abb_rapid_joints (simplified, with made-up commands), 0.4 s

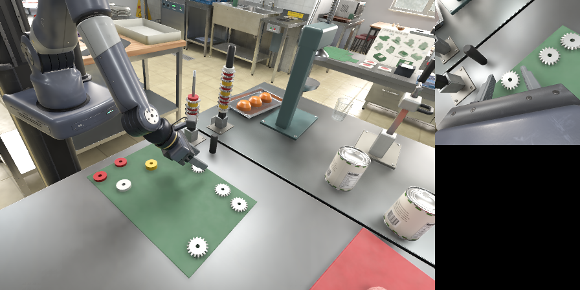R joints 10 52 91 75 40 56, 597 49 42, 43 56 -71, 79 -61 0, 58. Torso joints 495. Base. Camera 859 -420 512, -32 73 -61, 87 48 11
MoveAbsJ [9.7,52.0,91.0,75.1,39.9,55.7], v10, fine, tool0;
g_MoveTo 58.0;
Set_torso [494.7];
Set_base [0.0,0.0,0.0];

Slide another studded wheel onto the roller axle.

MoveAbsJ [9.8,53.1,91.1,77.3,39.8,53.1], v30, fine, tool0;
Set_base [-0.1,0.0,0.0];
